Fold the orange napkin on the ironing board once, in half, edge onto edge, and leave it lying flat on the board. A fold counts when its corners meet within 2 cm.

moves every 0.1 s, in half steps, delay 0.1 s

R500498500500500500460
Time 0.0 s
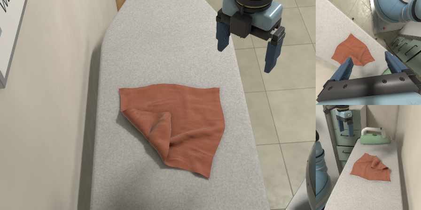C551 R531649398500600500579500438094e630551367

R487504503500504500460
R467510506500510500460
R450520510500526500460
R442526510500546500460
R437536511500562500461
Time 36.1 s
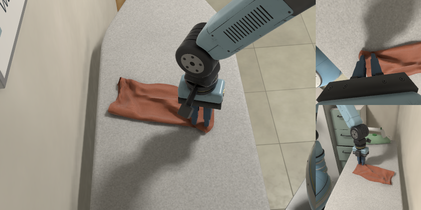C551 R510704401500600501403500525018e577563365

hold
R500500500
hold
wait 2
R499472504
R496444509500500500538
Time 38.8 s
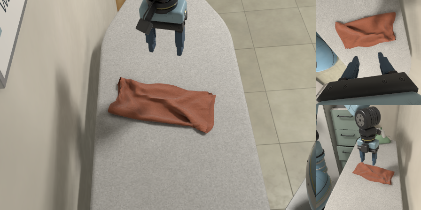C551 R491673432500600501403500525056e573566375

done
